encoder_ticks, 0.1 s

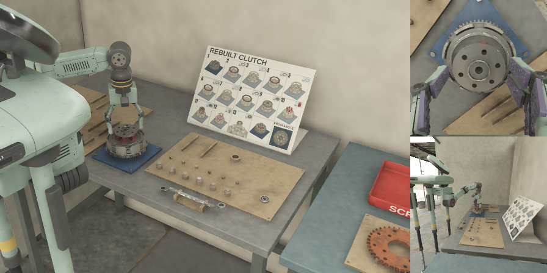R joints -85 107 63 125 60 100 82, 550 96 104, 0 0 -100, -78 63 0, 85. Torso joints 584. Base. Camera -301 -855 856, 68 50 -53, 61 -79 3
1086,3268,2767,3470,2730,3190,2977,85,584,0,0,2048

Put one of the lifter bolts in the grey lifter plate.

1097,3283,2746,3451,2708,3205,2979,47,584,0,0,2048
